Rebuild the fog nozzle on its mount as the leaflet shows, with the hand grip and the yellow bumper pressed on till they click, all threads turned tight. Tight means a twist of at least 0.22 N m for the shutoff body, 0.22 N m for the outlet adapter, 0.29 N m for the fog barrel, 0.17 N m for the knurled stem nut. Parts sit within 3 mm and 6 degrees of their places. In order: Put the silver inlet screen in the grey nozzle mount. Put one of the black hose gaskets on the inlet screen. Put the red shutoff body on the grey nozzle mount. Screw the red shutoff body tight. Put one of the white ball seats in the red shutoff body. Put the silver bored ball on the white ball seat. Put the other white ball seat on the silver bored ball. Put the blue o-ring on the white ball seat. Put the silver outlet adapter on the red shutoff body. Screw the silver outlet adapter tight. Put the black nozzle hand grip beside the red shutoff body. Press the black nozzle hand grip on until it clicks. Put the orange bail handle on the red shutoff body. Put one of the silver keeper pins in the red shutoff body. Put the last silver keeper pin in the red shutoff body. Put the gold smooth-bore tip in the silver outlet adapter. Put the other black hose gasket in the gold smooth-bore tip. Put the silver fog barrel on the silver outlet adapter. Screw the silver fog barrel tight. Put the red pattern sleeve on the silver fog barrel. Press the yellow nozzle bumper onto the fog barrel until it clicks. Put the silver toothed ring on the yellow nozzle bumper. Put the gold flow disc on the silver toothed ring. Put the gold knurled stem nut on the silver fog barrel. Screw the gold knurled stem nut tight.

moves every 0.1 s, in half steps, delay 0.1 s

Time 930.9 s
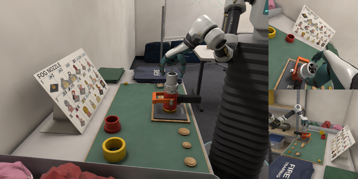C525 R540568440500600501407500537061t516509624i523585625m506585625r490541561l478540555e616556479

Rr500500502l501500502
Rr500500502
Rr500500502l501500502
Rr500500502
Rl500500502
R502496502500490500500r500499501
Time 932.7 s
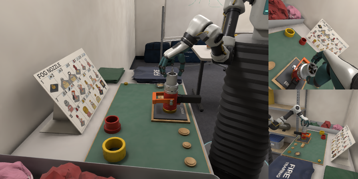C525 R540568440500600501400500496045t515517624i523577625m506577625r490540566l478540559e616560487

Rt500499500i500496500m500499500
Rt500507499m500496499r501500500
Rt502527493i499489498m500488496r500500497l500500498
Rt504544484i498480495m500480493
Rt505547481i498478494m499478492r500500497l501500497
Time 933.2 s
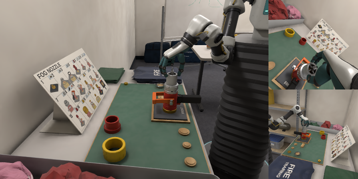C525 R540568440500600501400500496041t516519624i523574625m506575625r490540565l479539559e616560487

R502496500500508502500t505547480i498476493m499476491r500500497l501501497
R502496500500522502500r500500497
R502496500500532500500t505544482i497478494m500477492r500500497l500500498
R502496500500536500500t505539486i497481495m500480494r500500497l500500498
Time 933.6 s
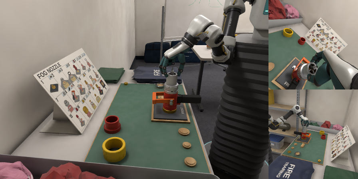C525 R540568440500600501400500506039t513520624i525573625m506575625r490540561l479540555e617559484

R502496502500536500500t508534489i497485496m499483495l500500498
R503496505500536500500t510527493i498488498m499486496r500501497l500501498
R503496507500526500500t513522495i498492498m499488497l500501498
R503496505500514500500t515517497i497494499m499490498
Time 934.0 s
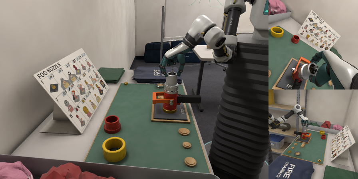C525 R540568440500600500404500528039t507520623i526572625m507576625r490540558l479540553e616557481

R503496505t515514498i497495499m499492498r499501499l500501499
Rt515516498i496494499m499491498
Rt513520496i498491498m499491497
Rt504509499i499496499m500497499
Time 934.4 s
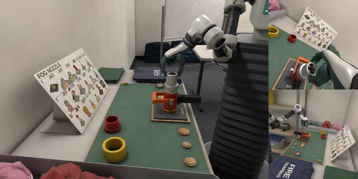C525 R540568441500600500405500531040t512519624i524574625m506573625r490541557l478541551e616557481

Rt498500500i501500500m501502501r501499500
Rt498497500i501502500m501504501
Rt499496499i500504500m501506500
Rt502490500i500510500m500511500r500500503l501498502
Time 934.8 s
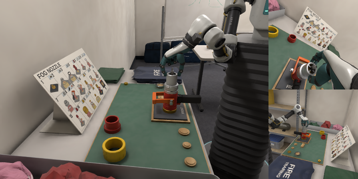C525 R540568441500600500405500532045t510517624i525576625m506577626r491541557l478541551e616557481

Rt504492500i499507500m500507500r500499504l500499503
Rt504496501m500503500r499500507l500499503
Rt503500500l500499505
R504482501
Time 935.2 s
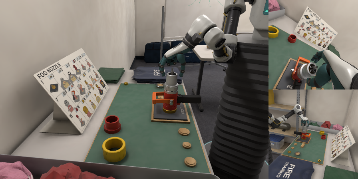C525 R540568441500600500405500532060t513509624i524584625m507584625r490540562l478540555e616557481

R504462499502496500500t501498500i500502500m500502500r500500502l500500504
R498440498502488500500t501491500i500509500m500509500r500500502
R493428496500476500500
R477432495500468500500
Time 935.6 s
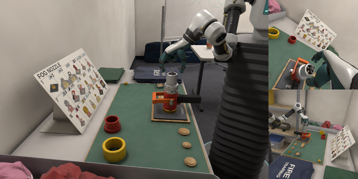C525 R540560440500600501404500527070t515505624i524589625m507589626r490540565l478539559e613555478

R463444492500466500500
R453466490500464500500
R447486489500464500500
R449506489500464500500
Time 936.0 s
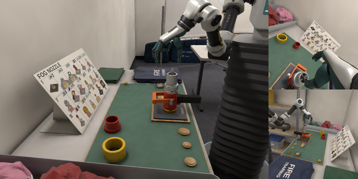C525 R531551438500600501400500502077t515501624i524592625m507593625r490540566l478539559e602551480

R453518488498464502500
R465526491498466502500
R477530495498468502500
R490524498500478500500
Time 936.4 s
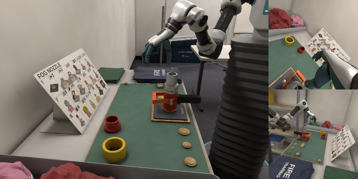C525 R522555436500600501403500477077t515501624i524593625m507593625r490540566l478539559e596551486

R498510500500490500500
hold
hold
B501499500
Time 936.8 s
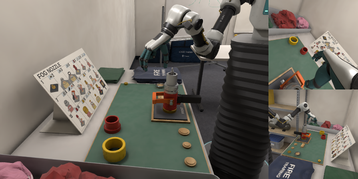C525 R521558436500600501405501470077t515501624i524593625m507593625r490540566l478539559e595552488

B507498500
B516496499
B526494499
R495502493500500500500 B535491499
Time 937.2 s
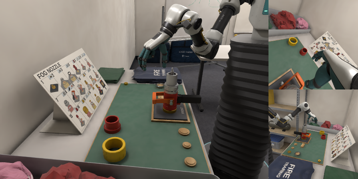C525 R517557434500600500404500470077t515501624i524593625m507593625r490540566l478539559e591552485

B541490499
B544489498
R502498498 B543489498
B540490499
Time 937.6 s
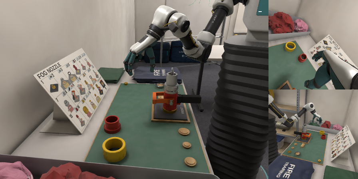C525 R501558422500600500404500471077t515501624i524593625m507593625r490540566l478539559e577552474

B533492499
B524494499
B515496499
hold
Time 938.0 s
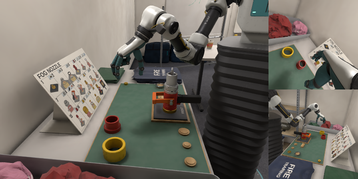C525 R493559415500600501404500471077t515501624i524593625m507593625r490540566l478539559e568552467

hold
hold
hold
hold
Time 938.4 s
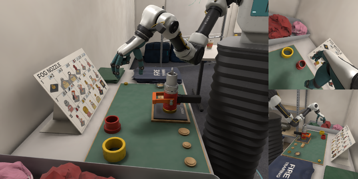C525 R494558416500600500404500471077t515501624i524593625m507593625r490540566l478539559e568552467

R483512492500486500500
R468526489500472500500
R457546491500466500500
R455562488500466500500
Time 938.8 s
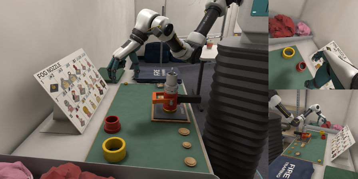C525 R487564414500600501410501457077t515501624i524593625m507593625r490540566l478539559e564551470

R457578489500466500500
R458586487498466502500
R462588488498468502500
R468588489498470502500
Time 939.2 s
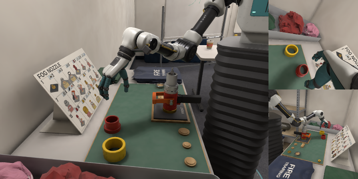C525 R478581411501600501422501437077t515501624i524593625m507593625r490540566l478539559e560549473

R475584493500472502500
R480574496500474502500
R488558497500476502500
R497544497498480502500
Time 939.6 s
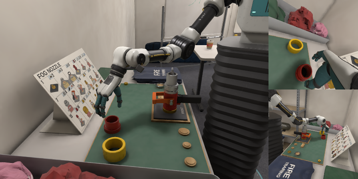C525 R473597410500600501436501423077t515501624i524593625m507593625r490540566l478539559e556544471

R502522498
hold
R504496501
hold
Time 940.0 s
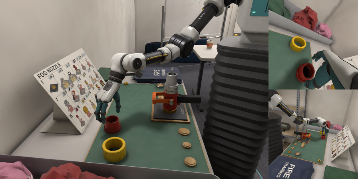C525 R473601410500600500439500421077t515501624i524593625m507593625r490540566l478539559e555543470

R504498501
R504512501500498500500
R506526501
R506530501
R503524503
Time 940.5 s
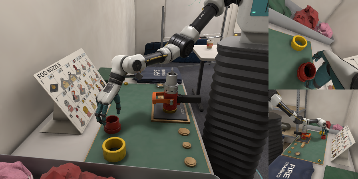C525 R473605410500600500440500420077t515501624i524593625m507593625r490540566l478539559e555543469

R503512503
hold
hold
Rt500506500i500494500m500495500
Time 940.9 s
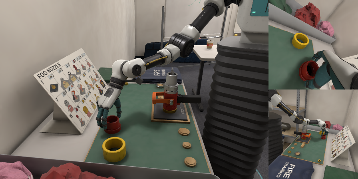C525 R474608410500600500440500420077t515501624i524593625m507593625r490540566l478539559e555543469

hold
Rt500506500i500494500m500495500
Rt500505500i500495500m500495500
Rt500505500i500495500m500495500
